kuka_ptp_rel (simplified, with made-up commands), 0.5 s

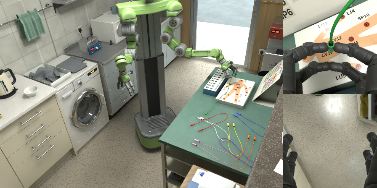R joints 26 -36 93 57 114 156 59, 397 -342 1011, -2 3 -100, 87 48 0, 126, tips 18 -74 147, 18 74 147, -18 74 147, -18 -74 147. L joints 50 -27 63 61 28 -64 70, 449 582 927, 56 43 -71, 36 -90 -26, 6, tips 19 12 131, 18 -10 131, -18 -6 129, -18 6 129. Torso joints 781. Base. Camera 2033 -578 2111, -80 17 -57, 27 96 -9

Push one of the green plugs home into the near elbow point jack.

L: PTP_REL {A1 3.76, A2 1.56, A3 -1.87, A4 -5.11, A5 9.17, A6 -1.05, A7 4.29}
L: GRIP(0.0)
